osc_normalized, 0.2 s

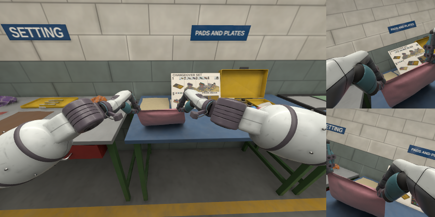R 756 -87 1033, 54 38 -75, 79 8 61, 0, tips 18 48 153, 28 59 154, 6 64 156. L 751 134 1030, 55 -37 -75, -79 6 -61, 0, tips 18 -46 152, 30 -54 152, 7 -58 153. Base. Camera 258 0 1300, 88 0 -48, 0 -100 0

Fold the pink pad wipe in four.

[0.019, 0.002, 0.025, 0.000, 0.029, -0.012, 1.00, 0.000, 0.000, 0.000, 0.000, 0.000, 0.000, 0.000, 0.000, 0.000, 0.012, -0.003, 0.022, -0.001, 0.027, -0.013, 1.00, 0.000, 0.000, 0.000, 0.000, 0.000, 0.000, 0.000, 0.000, 0.000, 0.000, 0.000, 0.000]
